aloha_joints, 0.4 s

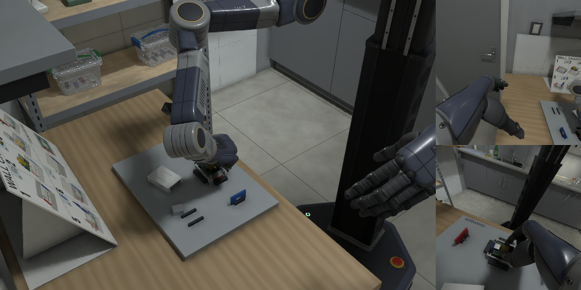R joints 21 88 -113 58 118 -109 -122, 437 -215 874, -11 -36 -93, -96 26 1, 3, tips 16 34 125, 17 59 126, 6 45 63, -10 43 56, -22 42 51. L joints 41 56 -25 107 61 -96 45, 516 184 1122, 12 -65 -75, -99 -10 -7, 96, tips 15 12 123, 21 -106 124, 4 -106 125, -13 -107 122, -28 -104 102. Torso joints 552. Base. Camera 1041 339 1605, -58 -51 -64, -64 77 -3
[0.709, 0.979, -0.435, 1.860, 1.059, -1.681, 0.780, 1.00, 0.015, 0.012, 0.123, 0.021, -0.106, 0.124, 0.004, -0.106, 0.125, -0.013, -0.107, 0.122, -0.028, -0.104, 0.102, 0.372, 1.536, -1.973, 1.017, 2.061, -1.895, -2.133, 0.03, 0.016, 0.034, 0.125, 0.017, 0.059, 0.126, 0.006, 0.045, 0.063, -0.010, 0.043, 0.056, -0.022, 0.042, 0.051, 0.552, 0.000, 0.000, 0.000]

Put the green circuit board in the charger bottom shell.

[0.709, 0.979, -0.435, 1.860, 1.059, -1.681, 0.780, 1.00, 0.015, 0.012, 0.123, 0.021, -0.106, 0.124, 0.004, -0.106, 0.125, -0.013, -0.107, 0.122, -0.028, -0.104, 0.102, 0.376, 1.526, -1.974, 1.027, 2.048, -1.879, -2.136, 0.00, 0.019, 0.050, 0.120, 0.019, 0.044, 0.120, 0.006, 0.045, 0.063, -0.010, 0.043, 0.056, -0.021, 0.041, 0.051, 0.552, 0.000, 0.000, 0.000]
